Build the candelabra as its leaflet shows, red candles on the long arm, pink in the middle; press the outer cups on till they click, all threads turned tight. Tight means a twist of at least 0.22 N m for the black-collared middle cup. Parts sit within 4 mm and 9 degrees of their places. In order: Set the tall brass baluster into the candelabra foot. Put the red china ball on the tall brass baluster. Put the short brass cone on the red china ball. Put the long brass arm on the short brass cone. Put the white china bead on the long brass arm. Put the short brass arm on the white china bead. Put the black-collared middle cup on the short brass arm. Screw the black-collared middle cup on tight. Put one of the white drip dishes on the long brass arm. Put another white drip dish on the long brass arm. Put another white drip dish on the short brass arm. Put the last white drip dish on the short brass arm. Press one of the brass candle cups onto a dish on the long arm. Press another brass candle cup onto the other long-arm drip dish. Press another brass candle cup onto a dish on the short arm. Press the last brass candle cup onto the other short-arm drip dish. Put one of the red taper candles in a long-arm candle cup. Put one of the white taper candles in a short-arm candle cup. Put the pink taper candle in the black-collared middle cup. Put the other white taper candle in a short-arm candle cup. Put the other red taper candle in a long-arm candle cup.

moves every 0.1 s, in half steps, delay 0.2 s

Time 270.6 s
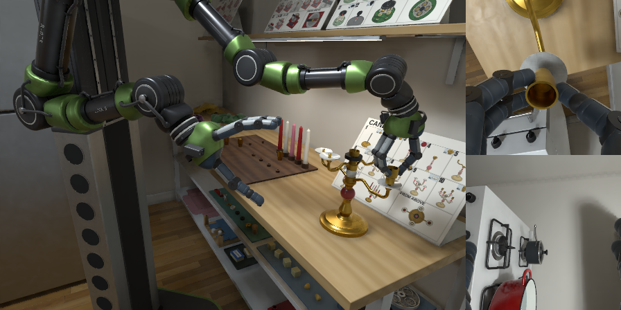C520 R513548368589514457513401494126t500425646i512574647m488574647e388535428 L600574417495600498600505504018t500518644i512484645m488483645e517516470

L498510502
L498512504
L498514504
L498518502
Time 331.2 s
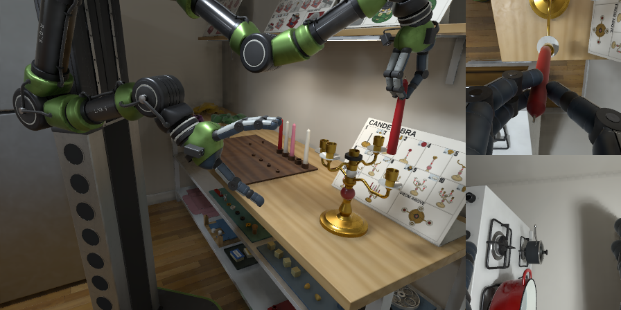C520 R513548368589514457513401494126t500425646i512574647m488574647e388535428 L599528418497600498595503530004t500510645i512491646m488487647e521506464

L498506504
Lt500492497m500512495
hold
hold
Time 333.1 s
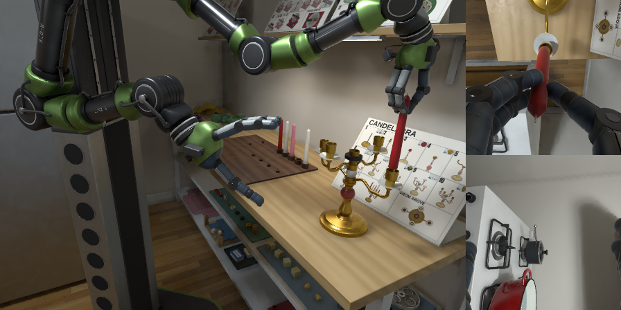C520 R513548368589514457513401494126t500425646i512574647m488574647e388535428 L600535418497600496595504529004t500511646i512491646m488487647e521508466

L498512502
L496512502
L496512502
L498514502
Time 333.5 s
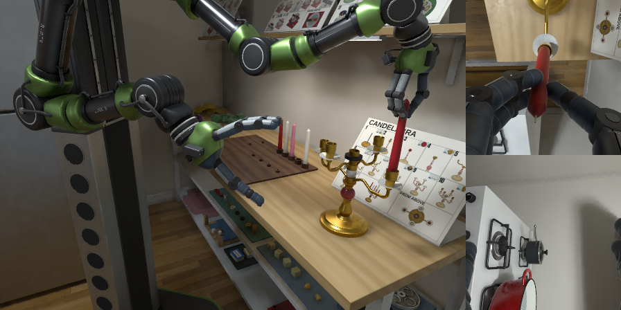C520 R513548368589514457513401494126t500425646i512574647m488574647e388535428 L600537418497600497595504530004t500511646i512491646m488487647e521508466

L498514502
L498514502
L498512502
L498512502
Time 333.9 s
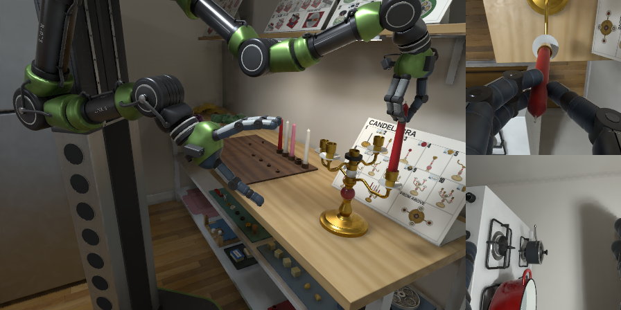C520 R513548368589514457513401494126t500425646i512574647m488574647e388535428 L600540418497600497595504529004t500511646i512491646m488487647e520509466

L498510502
hold
L498502502
hold
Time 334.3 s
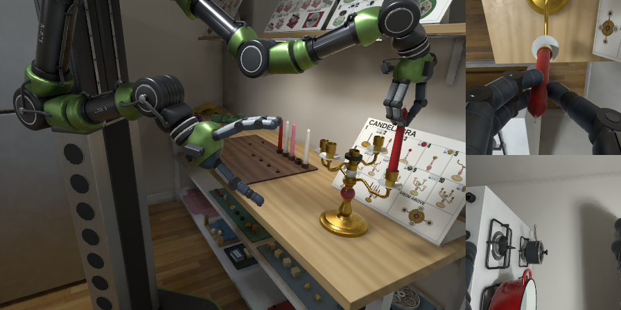C520 R513548368589514457513401494126t500425646i512574647m488574647e388535428 L600542418497600497595504530004t500511645i512491646m488487647e520510466

L498498502
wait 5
Lm500511496
Lt500496499i500502499m500505498
L498500502t500501500i500499500m500499500
Lt500502500i500498500m500498500
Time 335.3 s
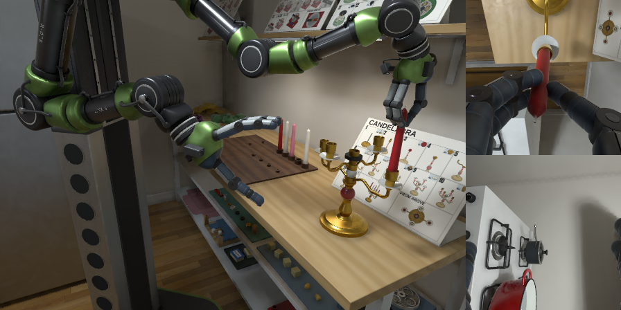C520 R513548368589514457513401494126t500425646i512574647m488574647e388535428 L600542418497600497595504529004t500511646i512491646m488487647e520510466

Lt500503500i500497500m500497500
Lt500504500i500496500m500497500
Lt500507500i500493501m500494500
Lt500505500m500496500
Li500496500m500499499
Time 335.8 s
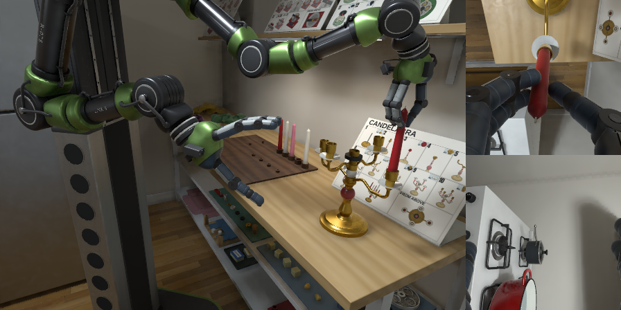C520 R513548368589514457513401494126t500425646i512574647m488574647e388535428 L600542418497600497595504530012t500515646i512488646m488483647e520510466

hold
hold
Li500499500m500501500
hold
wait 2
